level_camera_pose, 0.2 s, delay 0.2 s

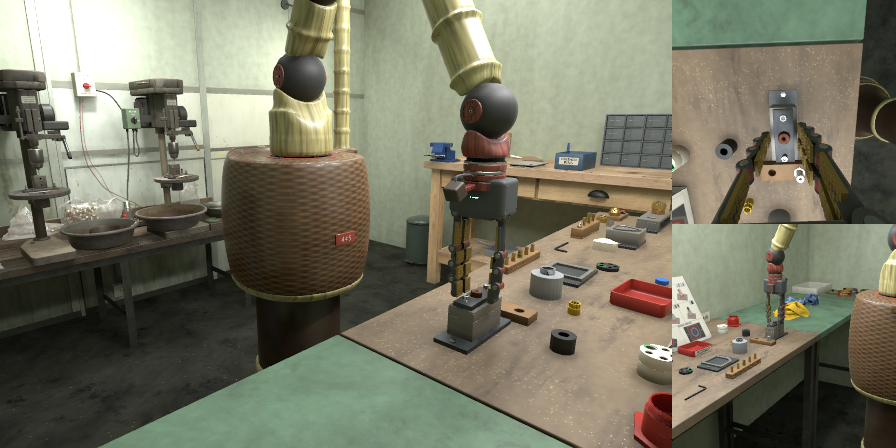R 229 271 686, 0 100 -1, -71 1 71, 44. Base. Camera 1174, 0 23 97, 100 1 0
R557568422500600499429501571044 B500500500

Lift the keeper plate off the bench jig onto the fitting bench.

hold
